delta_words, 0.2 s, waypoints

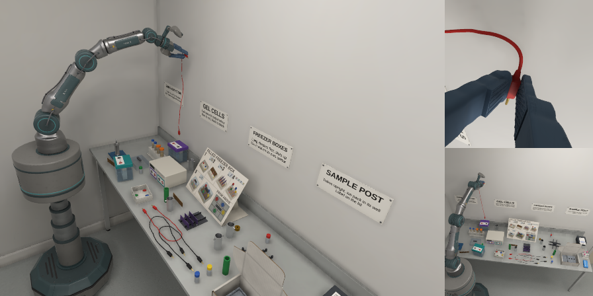R -211 275 1819, 79 41 46, 49 -87 -8, 11. Base. Camera 1920, 4 45 89, 100 -8 0

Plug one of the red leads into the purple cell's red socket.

R right 2 up 5 away 2 tipright 1 close 11 B500500500
